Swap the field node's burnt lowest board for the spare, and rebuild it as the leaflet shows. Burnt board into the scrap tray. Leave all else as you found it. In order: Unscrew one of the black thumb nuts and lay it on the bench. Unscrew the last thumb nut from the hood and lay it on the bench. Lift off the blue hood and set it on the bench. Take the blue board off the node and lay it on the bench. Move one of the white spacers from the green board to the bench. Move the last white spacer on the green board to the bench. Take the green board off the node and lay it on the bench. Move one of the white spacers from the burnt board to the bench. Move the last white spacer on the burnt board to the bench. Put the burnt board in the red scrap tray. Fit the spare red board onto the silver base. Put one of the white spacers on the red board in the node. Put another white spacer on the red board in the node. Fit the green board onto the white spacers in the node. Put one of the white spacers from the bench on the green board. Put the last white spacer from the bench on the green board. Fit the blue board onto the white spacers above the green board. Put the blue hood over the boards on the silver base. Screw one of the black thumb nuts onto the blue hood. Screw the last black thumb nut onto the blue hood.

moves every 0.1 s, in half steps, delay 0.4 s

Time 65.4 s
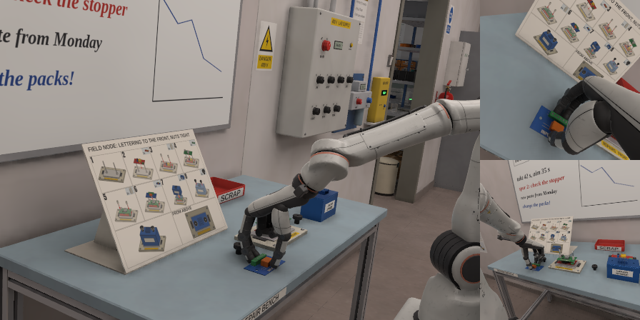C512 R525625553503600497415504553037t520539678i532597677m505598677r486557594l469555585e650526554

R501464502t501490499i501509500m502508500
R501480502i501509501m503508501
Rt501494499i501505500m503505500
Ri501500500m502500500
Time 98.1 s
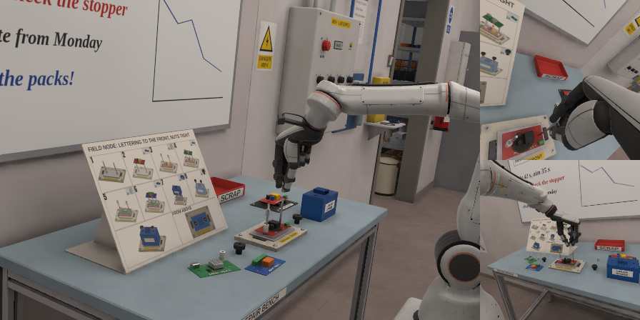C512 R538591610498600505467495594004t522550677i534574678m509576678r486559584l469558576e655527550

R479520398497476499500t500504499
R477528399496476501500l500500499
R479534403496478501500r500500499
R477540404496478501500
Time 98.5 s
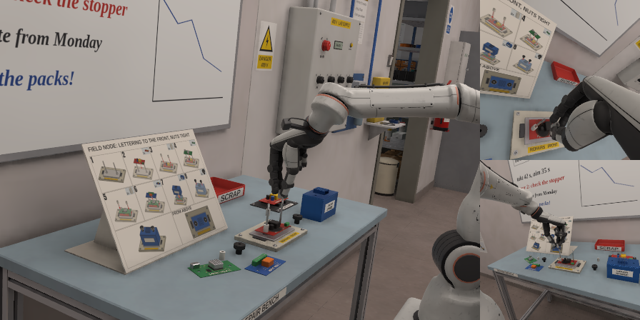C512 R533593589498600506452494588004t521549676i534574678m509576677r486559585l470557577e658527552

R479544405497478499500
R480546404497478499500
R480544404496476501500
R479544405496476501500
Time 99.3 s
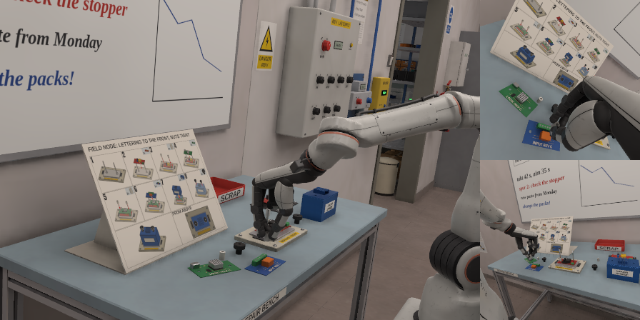C512 R523610546497600505426495567004t521549676i534574678m509576677r486559584l469557576e650526555

R490532451496488501500
R497528478
R498522494497498502500
R500516500i500498499
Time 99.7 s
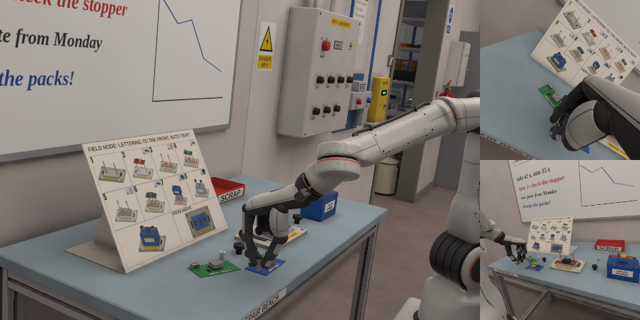C512 R519619526497600505416495554004t521549676i534574678m509576677r486559584l469557576e641526552

R501508502t500503499r500500501l501500501
Ri500499499
hold
Rt500504499
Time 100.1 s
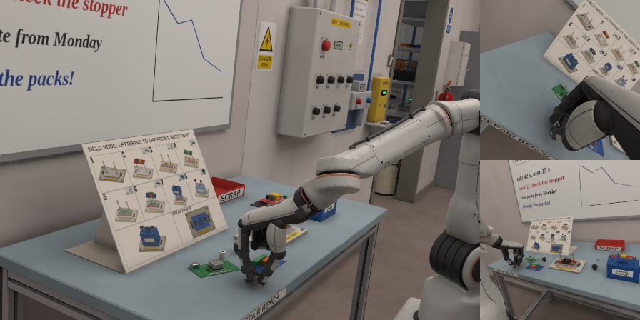C512 R518624523496600503415495552004t521550676i534574678m509576677r486559584l469557576e639526551

Rt500503499
Rt500501500i500499500m500499500
Rt500499500i500501500m500501500
Rt500498500m500502500
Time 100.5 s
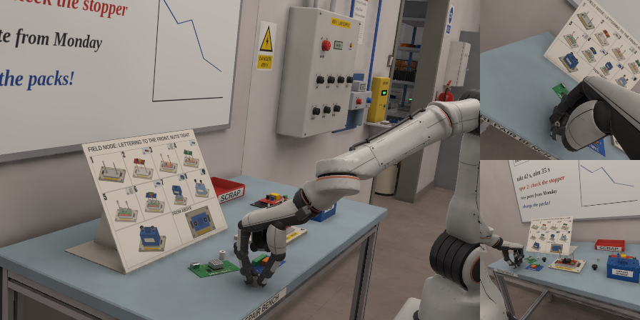C512 R518624523496600503415495552004t521549676i534574678m509576677r486559585l470557577e639526551

Rt500498500i500502500m500503500
Rt500497500i500503500m500503500
Rt500496500i500507500m500506500r500500501l500500501
Rt501498500i500509500m500507500r500498504l500498503
Rt501501500r500499506l501498504
Rr500499506l501498504
R501494502r500500503l501500502
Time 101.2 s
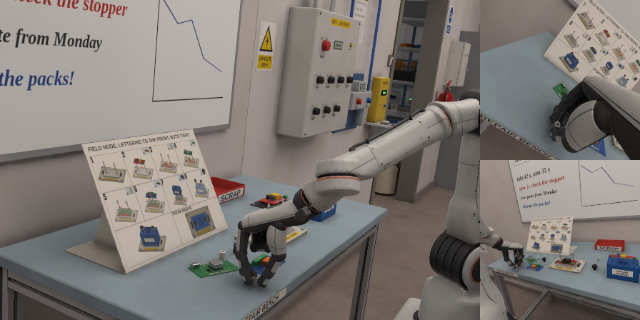C512 R518624523496600503415495552010t521546676i534577678m509579677r486559585l470557577e639526551

R501474502m500500501r500500503l500500502
R501452504l500501502
R504440519
R508442540
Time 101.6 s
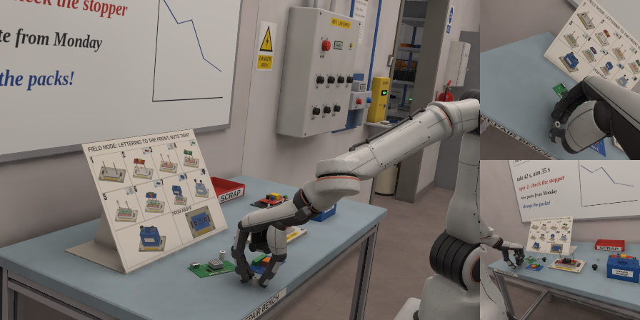C512 R518624523496600503415495552018t521546676i534585678m509586677r486557592l470555582e639526551

R510454568
R512464591
R514468602
R517468605
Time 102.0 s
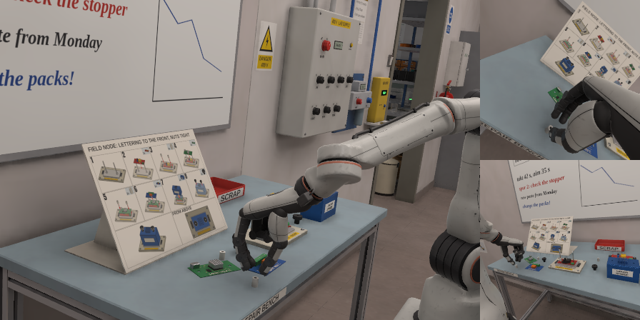C512 R518614526495600503415495552017t522547676i534585678m509586678r486557594l470555584e645526553

R517468605
R514468605
R514468605
R515470604
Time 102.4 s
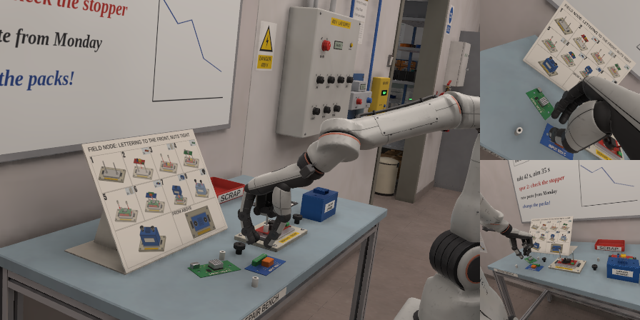C512 R521606545496600502415495552017t522547676i534585678m509586678r486557594l470556584e655527556

R515468606
R514470602
R514472595
R512480581
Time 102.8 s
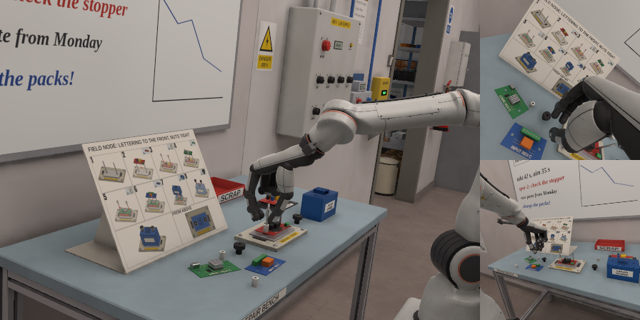C512 R524600568496600501415496552017t522547676i534585678m509586678r486557594l470556584e661528552

R509508559
R505536535
R503556515
R502562503
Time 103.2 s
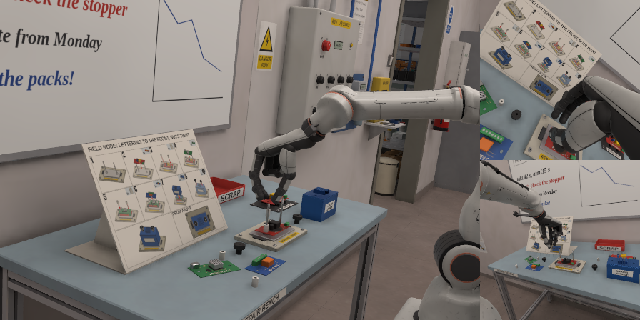C512 R527593589495600501414495552017t522547676i534585678m509586678r486557594l470556584e660528549

R502568499
R502564499
R502556499
R502544499
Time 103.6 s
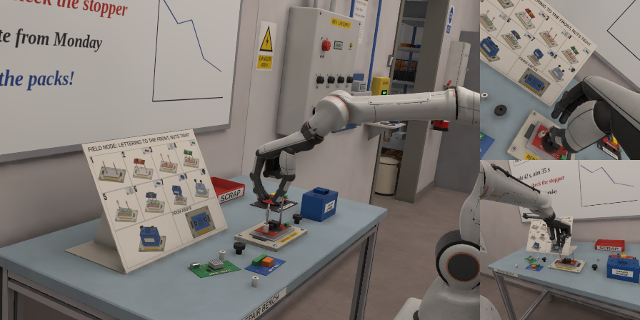C512 R528602596496600502415495552017t522547676i534585678m509586678r486557594l470556584e658527548

R502524499
hold
hold
hold
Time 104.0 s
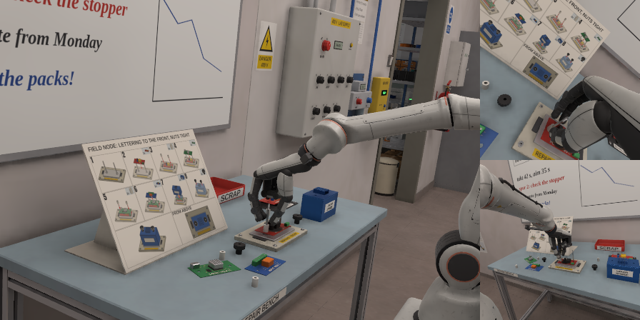C512 R528615596496600502415495552017t522547676i534585678m509585678r486557594l470556584e656527549

hold
Rt500504500i500496500m500494500
hold
Rt500504500i499495500m500494499
Rt500504500i499495500m500493499
Ri500495500
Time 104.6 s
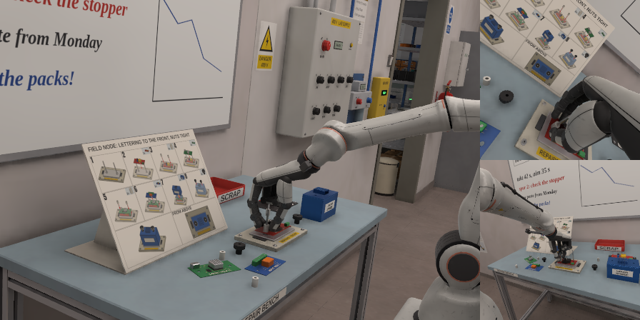C512 R528617596496600503415495552017t522547676i534585678m509585678r486557594l470556584e656527549

Rt500499500i500495500m499500500
Rt500501500i500497500m499498499
Rt500505498i499499499m499496498r500500499l501500499
Rt500507498r500500496l501501496
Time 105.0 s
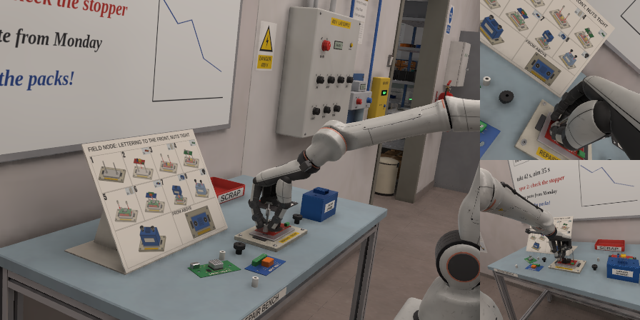C512 R528617596496600503415495552007t522551677i533579678m510579679r486557594l470556584e656527549

Rm500496499
R502496503i500499500r500500496l501500496
R502492503t500505499r500500496l500501497
R501478502r500500496l500501497
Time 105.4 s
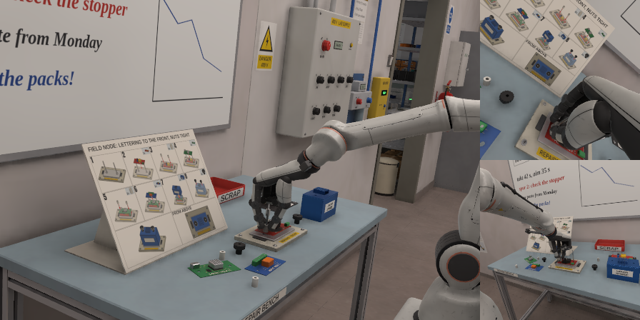C512 R528617596496600503415495552004t522551676i533576678m509578678r486557593l470556583e656527549

R501460502t500504499r499501497
R501450502
R500450500t500505498r499502498l500500499
R500448500t499505499
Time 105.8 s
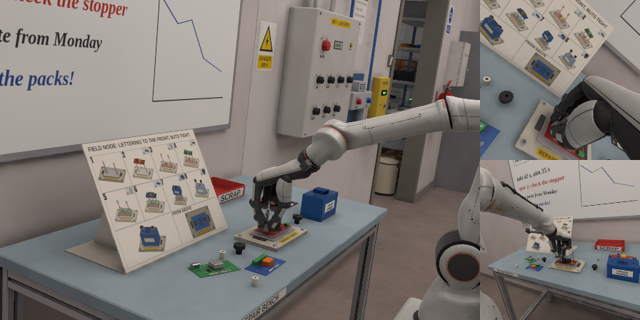C512 R528616596496600503415495552004t522552676i533576678m509577679r486557587l470557578e656527549

R501448502
R501448502
R501448502
R500456510
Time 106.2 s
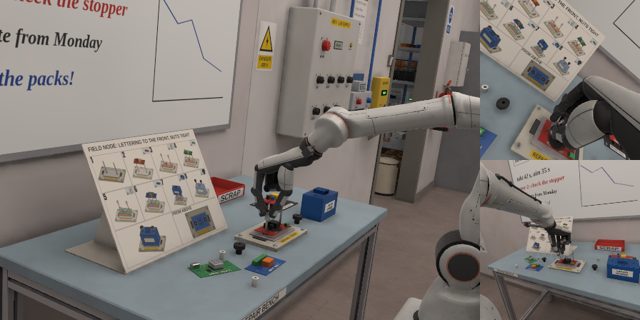C512 R528606596495600503415495552004t522552676i533576678m509577678r486559585l469557577e659527548

R497470524
R493494546
R488518571
R487536587
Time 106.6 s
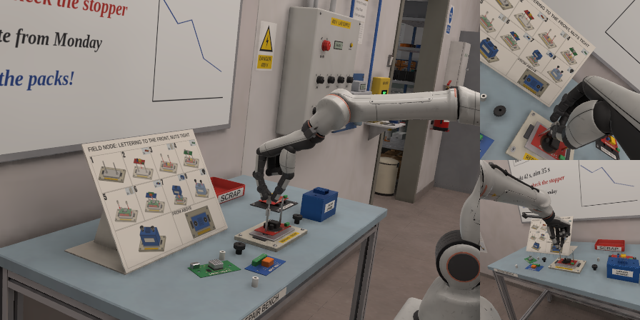C512 R528594596495600503415494552003t521552677i533576678m509577679r485559584l469557576e659527548

R486544597
R485544598
R485544598
R486544600
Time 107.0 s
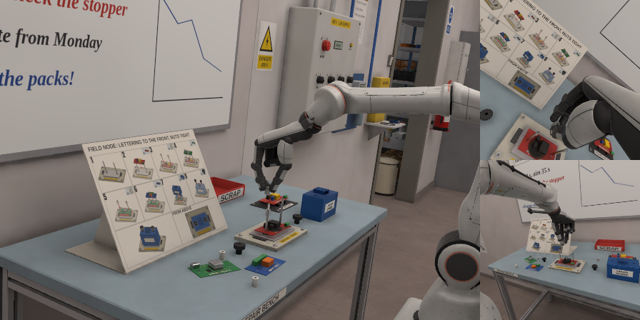C512 R526595608496600502415496552003t521552677i533576678m509577679r485559584l469557576e651526550

R486544600
R486544597
R486544597
R487542594
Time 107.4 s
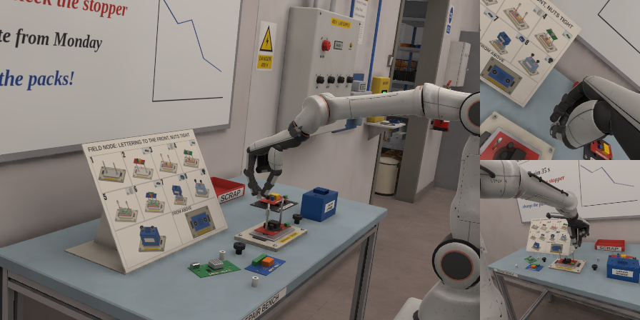C512 R522605629496600501414496552003t521552677i533576678m509577679r485559584l469557576e637526558

R487540587
R491536564
R494530538504502502500
R497524517
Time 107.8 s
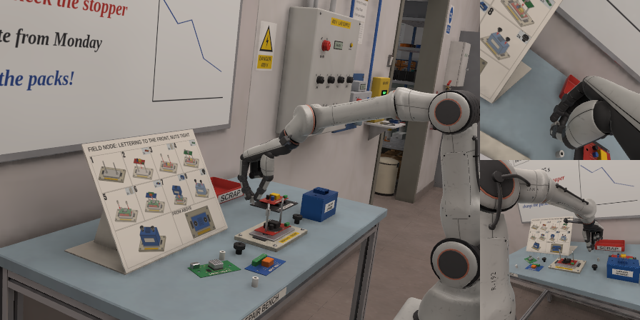C512 R518615651496600501414496552003t521552677i533576678m509577679r485559584l469557576e625530571

R499518503
R502512499t500504499
hold
Rr500500501l501500501
